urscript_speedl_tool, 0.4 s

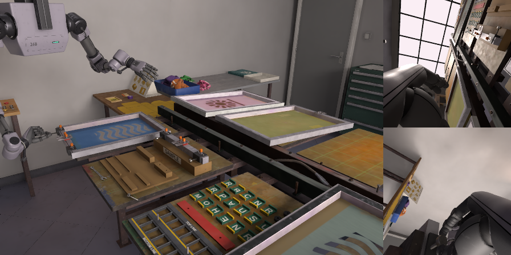R -813 649 1567, 84 0 54, -52 -28 81, 4, tips 13 33 124, 21 58 125, 5 45 63, -12 43 56, -28 40 51. L -253 385 1773, 65 74 18, -52 26 81, 96, tips 15 12 123, 26 -105 124, 5 -106 125, -16 -106 122, -40 -102 103. Base. Camera 668, 0 36 93, 100 0 0

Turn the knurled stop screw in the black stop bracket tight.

speedl(in_tool([0.001, 0.002, -0.001, 0.00, 0.01, -0.32]), a=5) # right
rq_move(243) # right
set_thumb([-0.011, -0.039, 0.010]) # right
set_index([0.002, 0.029, 0.010]) # right
set_middle([0.000, 0.000, 0.000]) # right
set_ring([0.000, 0.000, 0.000]) # right
set_little([0.000, 0.000, 0.000]) # right
speedl(in_tool([0.000, 0.000, 0.000, 0.00, 0.00, 0.00]), a=5) # left
rq_move(0) # left
set_thumb([0.000, 0.000, 0.000]) # left
set_index([0.000, 0.000, 0.000]) # left
set_middle([0.000, 0.000, 0.000]) # left
set_ring([0.000, 0.000, 0.000]) # left
set_little([0.000, 0.000, 0.000]) # left
set_base([0.000, 0.000, 0.000])
